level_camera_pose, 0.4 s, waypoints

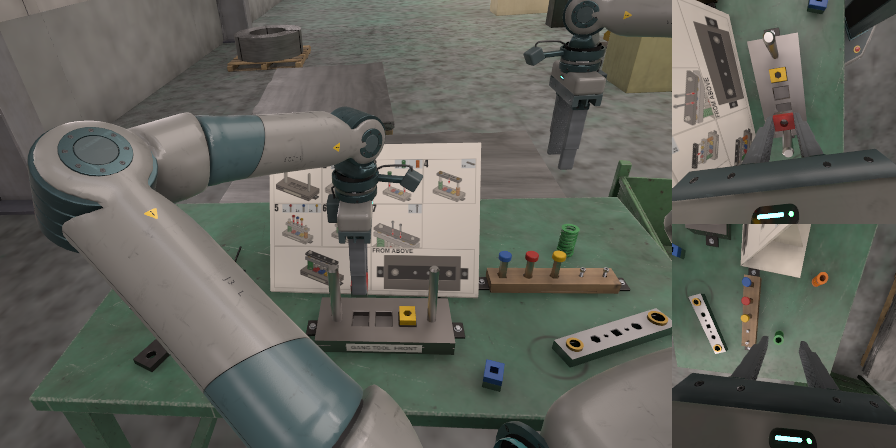R 411 397 812, 1 100 0, 9 0 100, 58. L 6 501 598, -1 100 -1, -10 -1 -100, 36. Base. Camera 1485, -4 54 84, 100 7 0
R603599453501600500509500600058 L501625400499600499490499400036 B500500500

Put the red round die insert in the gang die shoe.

L501637400499600499490499400000
